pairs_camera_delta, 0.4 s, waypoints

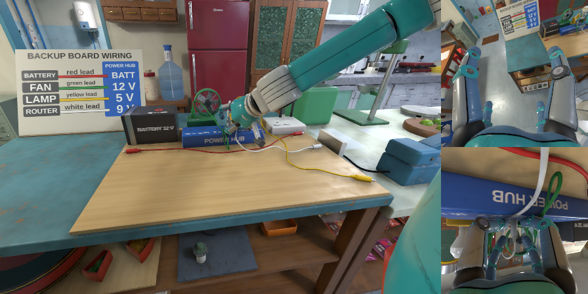R 31 -76 559, -40 18 90, -81 -53 -25, 35, tips 0 -21 122, 22 0 123, 0 28 123, -27 0 123. L -448 -70 -214, -15 4 99, 82 -56 15, 126, tips 0 73 123, 73 0 123, 0 -73 123, -73 0 123. Base. Head -44 28. Camera 268, 0 -88 -47

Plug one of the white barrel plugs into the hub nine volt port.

R: position x=+2 y=+2 z=-2 rotation rx=-0.2 ry=+0.1 rz=-0.1 grip=+4 thumb thumb_x=+0 thumb_y=-8 thumb_z=+3 index index_x=+3 index_y=+0 index_z=+0 middle middle_x=+0 middle_y=-4 middle_z=+0 ring ring_x=+2 ring_y=+0 ring_z=+1 | L: position x=+0 y=+0 z=+0 | head pan=+0.2 tilt=+0.0
